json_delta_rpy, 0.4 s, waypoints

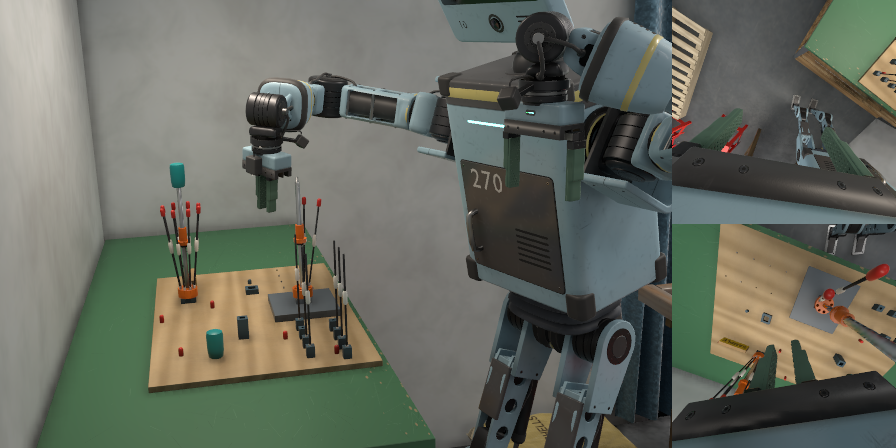R 431 -379 234, 1 -12 -99, -23 97 -12, 21. L 322 333 377, 0 0 -100, 0 -100 0, 110. Base. Camera 1141 1167 625, -48 -84 -25, -86 50 -4

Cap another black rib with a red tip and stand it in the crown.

{"right": {"position": {"x": 75.6, "y": -9.4, "z": -80.0}, "rotation": {"roll": -2.0, "pitch": 11.8, "yaw": 25.8}}, "left": {"position": {"x": -0.6, "y": 0.8, "z": 0.3}}, "base": {"forward": -0.2, "left": -0.1, "turn_left": 0.0}}
